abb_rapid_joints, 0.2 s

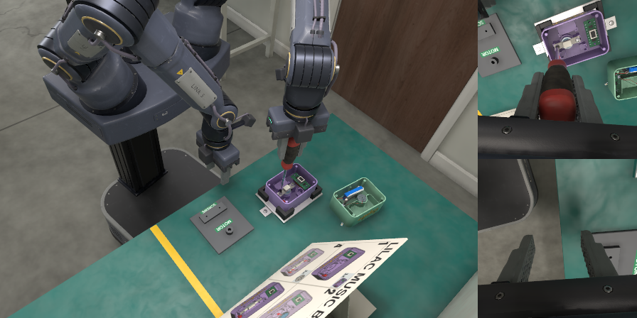R joints -10 51 8 118 -59 30 -9, 372 -85 850, 0 0 -100, 99 -17 0, 50. L joints -9 58 34 72 -47 75 -162, 527 -23 1005, -1 0 -100, 57 82 -1, 29. Torso joints 578. Base. Camera 769 -506 1624, -39 49 -78, 75 66 4
T_ROB_R: MoveAbsJ [-9.7,51.1,7.7,118.0,-58.9,30.1,-8.9], vmax, fine, tool0;
T_ROB_R: g_MoveTo 49.8;
T_ROB_L: MoveAbsJ [-9.2,58.4,34.0,72.1,-47.3,74.6,-161.8], vmax, fine, tool0;
T_ROB_L: g_MoveTo 28.8;
Set_torso [578.5];
Set_base [0.0,0.0,0.0];

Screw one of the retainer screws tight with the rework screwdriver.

T_ROB_R: MoveAbsJ [-9.7,51.1,7.7,118.1,-58.9,30.0,-8.9], vmax, fine, tool0;
T_ROB_L: MoveAbsJ [-11.7,57.0,29.6,71.8,-43.4,73.3,-138.7], vmax, fine, tool0;
T_ROB_L: g_MoveTo 0.2;
Set_base [-0.1,0.2,0.0];
